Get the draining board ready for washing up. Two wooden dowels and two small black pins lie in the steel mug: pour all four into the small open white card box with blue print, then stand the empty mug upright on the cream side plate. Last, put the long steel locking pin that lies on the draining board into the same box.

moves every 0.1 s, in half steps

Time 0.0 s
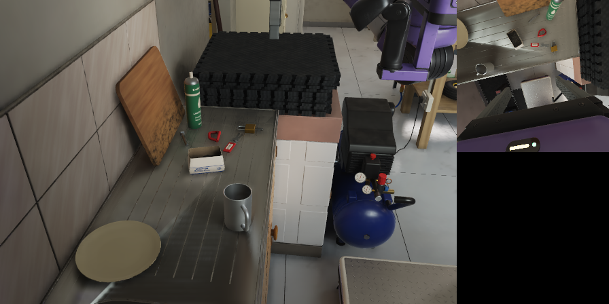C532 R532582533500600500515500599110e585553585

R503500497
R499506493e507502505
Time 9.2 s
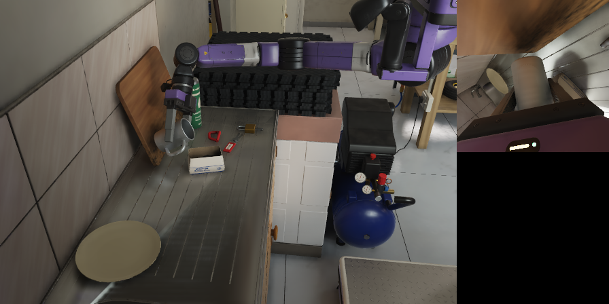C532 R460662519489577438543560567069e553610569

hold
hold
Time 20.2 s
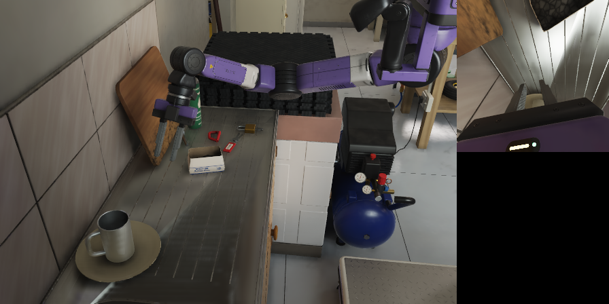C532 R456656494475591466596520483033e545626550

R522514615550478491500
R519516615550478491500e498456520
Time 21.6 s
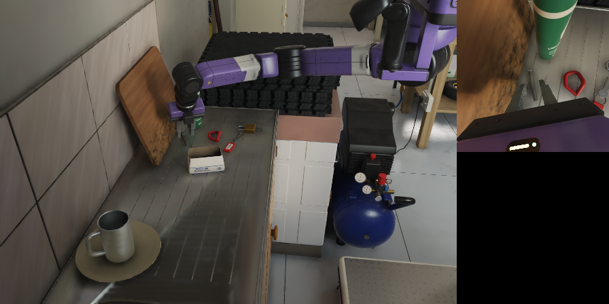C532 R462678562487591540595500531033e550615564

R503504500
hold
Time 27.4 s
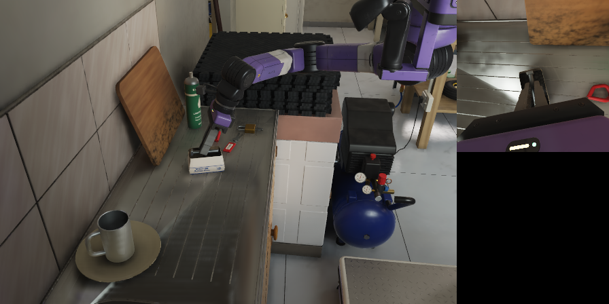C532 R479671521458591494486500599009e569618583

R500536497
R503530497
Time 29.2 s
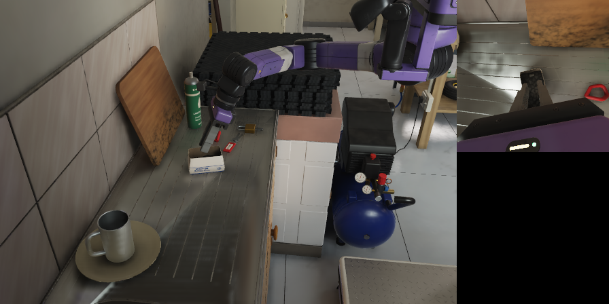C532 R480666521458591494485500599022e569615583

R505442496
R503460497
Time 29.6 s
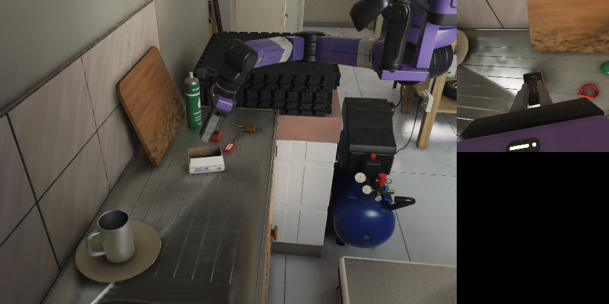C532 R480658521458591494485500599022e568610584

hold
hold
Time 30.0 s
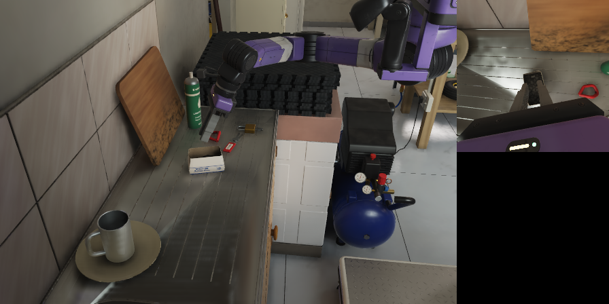C532 R480658521458591494485500599022e568610584

R510480499498502501540
R517466499500502500540
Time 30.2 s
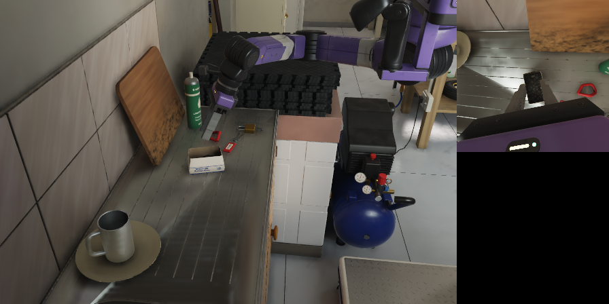C532 R482655522458591494486501599045e569609585

R523454499502500499540
R525448502500500500540e512478511
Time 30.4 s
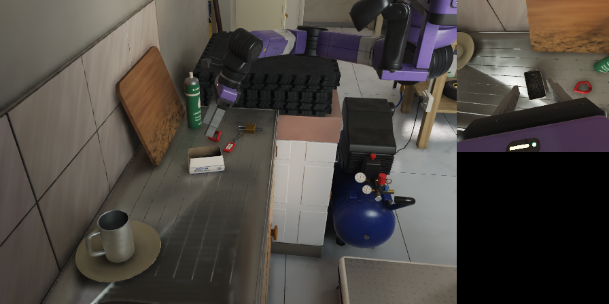C532 R484649522458591494486500599079e569605585

R525448502500500500540e517486514
R518462500500498500520
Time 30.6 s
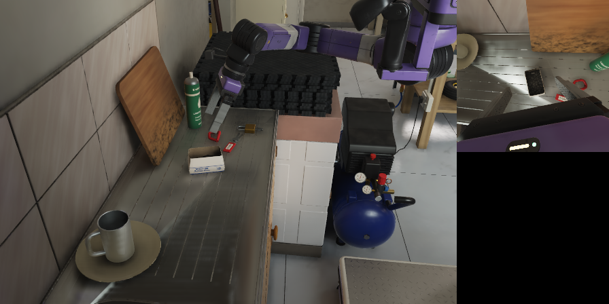C532 R487644523458590494486500599110e570603587

R512478498
R506490498
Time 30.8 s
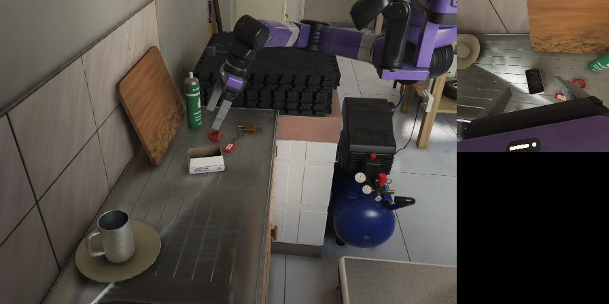C532 R487642523458591493485500599110e571602587

hold
hold
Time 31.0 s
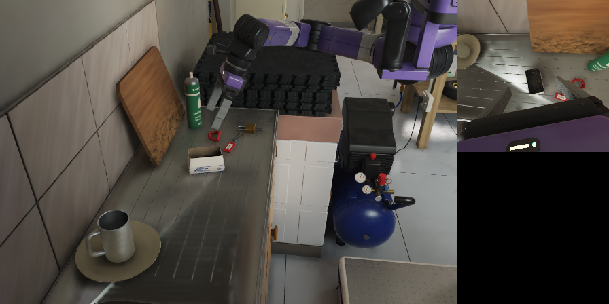C532 R487642523458591493485500599110e571601587

hold
hold
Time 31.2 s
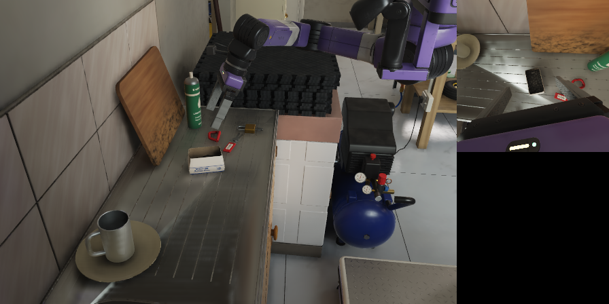C532 R487642523458591493485500599110e571601587

hold
R502500496
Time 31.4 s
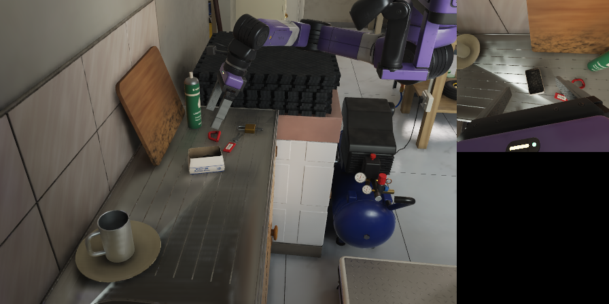C532 R487642523458591493485500599110e571601587

hold
hold
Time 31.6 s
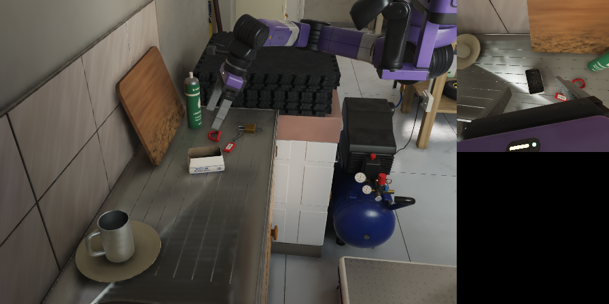C532 R487642523458591493485500599110e571601587

hold
hold
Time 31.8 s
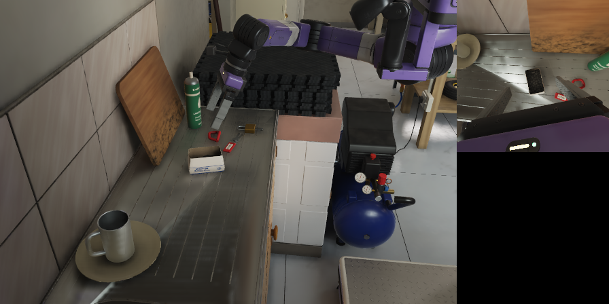C532 R487642523458591493485500599110e571601587

hold
hold
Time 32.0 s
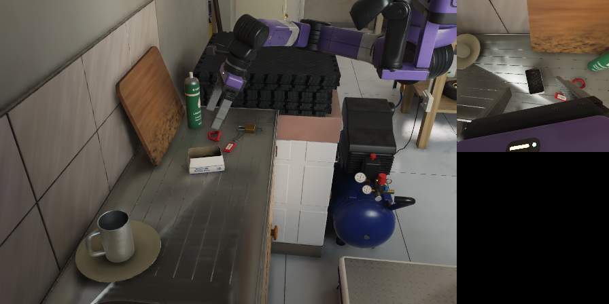C532 R487642523458591493485500599110e571601587

hold
hold
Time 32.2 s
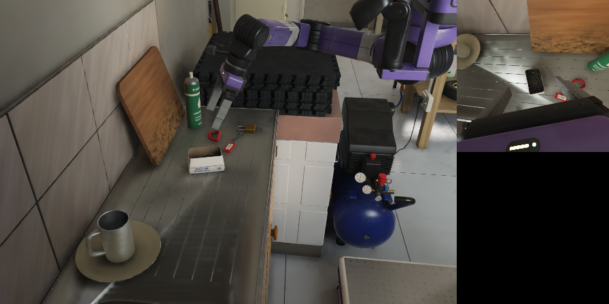C532 R487642523458591493485500599110e571601587

hold
hold
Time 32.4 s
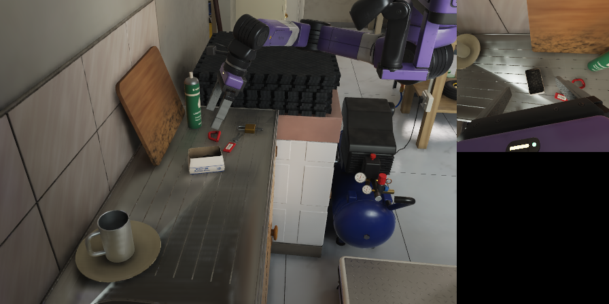C532 R487642523458591493485500599110e571601587

hold
hold
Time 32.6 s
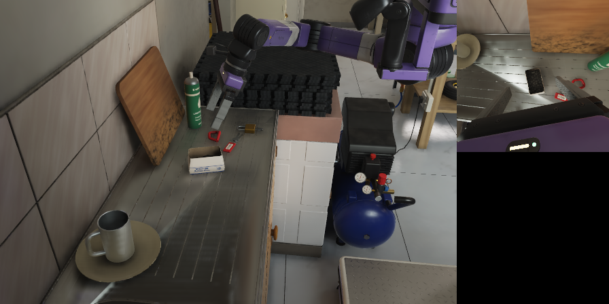C532 R487642523458591493485500599110e571601587

hold
hold
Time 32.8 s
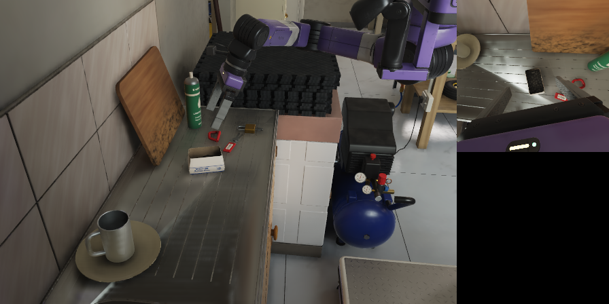C532 R487642523458591493485500599110e571601587

done
